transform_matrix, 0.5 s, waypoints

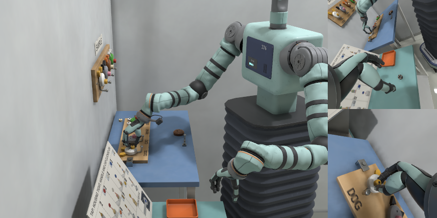R 557 -141 891, 3 -1 -100, 100 1 3, 11, tips 12 26 104, 17 50 105, 7 48 104. L 392 367 934, 0 1 -100, -37 93 1, 61, tips 13 -2 105, 20 -76 106, 6 -76 106. Base. Camera 919 1298 1639, -31 -88 -37, -94 33 -1
right matrix: -0.009 1.000 0.030 0.557 1.000 0.009 -0.009 -0.141 -0.009 0.030 -1.000 0.891; gripper: 0.011; thumb: 0.012 0.026 0.104; index: 0.017 0.050 0.105; middle: 0.007 0.048 0.104
left matrix: -0.928 -0.374 -0.003 0.392 -0.374 0.928 0.005 0.367 0.000 0.006 -1.000 0.934; gripper: 0.061; thumb: 0.013 -0.002 0.105; index: 0.020 -0.076 0.106; middle: 0.006 -0.076 0.106
base: 0.000 0.000 0.000

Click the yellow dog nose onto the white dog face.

right matrix: -0.010 1.000 0.019 0.555 1.000 0.011 -0.007 -0.140 -0.008 0.019 -1.000 0.888; gripper: 0.000; thumb: 0.016 0.058 0.089; index: 0.018 0.035 0.099; middle: 0.005 0.036 0.098
left matrix: -0.927 -0.374 -0.004 0.393 -0.374 0.927 0.006 0.367 0.001 0.007 -1.000 0.933
